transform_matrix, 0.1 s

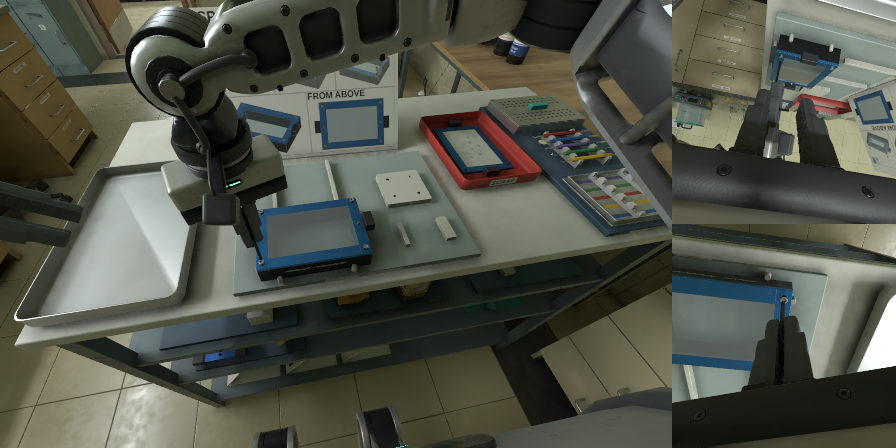R 358 62 119, 0 0 -100, -36 93 0, 3. L 353 246 183, 1 -77 -63, 100 2 0, 24. Base. Head -10 50. Camera 116 -13 412, 63 -11 -77, -17 -99 0
right matrix: -0.935 -0.356 0.000 0.358 -0.356 0.935 -0.005 0.062 0.001 -0.004 -1.000 0.119; gripper: 0.003
left matrix: -0.007 1.000 0.014 0.353 0.635 0.015 -0.773 0.246 -0.773 0.003 -0.635 0.183; gripper: 0.024
base: 0.000 0.000 0.000
head: -0.168 0.879

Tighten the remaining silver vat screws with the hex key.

right matrix: -0.934 -0.356 0.001 0.359 -0.356 0.934 -0.003 0.063 0.000 -0.003 -1.000 0.114; gripper: 0.000
left matrix: -0.007 1.000 0.014 0.352 0.633 0.015 -0.774 0.246 -0.774 0.003 -0.633 0.183
